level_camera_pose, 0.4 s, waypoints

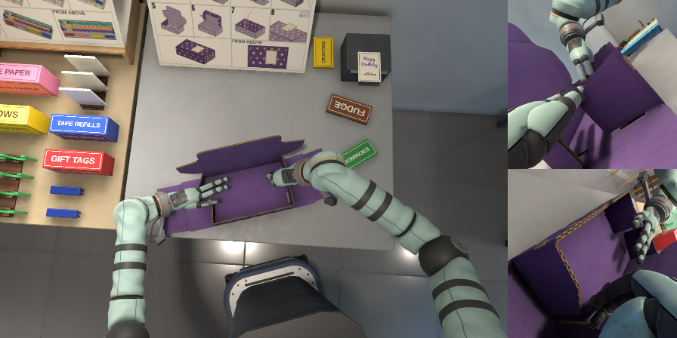R 79 934 162, 8 95 29, -98 13 -16, 26, tips 13 20 104, 18 58 105, 4 59 105. L -130 970 104, 46 88 9, -78 45 -44, 25, tips 45 -87 63, 23 -120 81, 3 -129 86. Base. Camera 1745, 0 98 19, 100 0 0
R520733291508595529402513484026t500500500i500500500m500500500 L468743276546588509422545456025t500500500i500500500m500500500 B500500500

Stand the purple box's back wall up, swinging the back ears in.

R520733291508595529402513484027 L468745275545589509421544457031t513508502m501501501
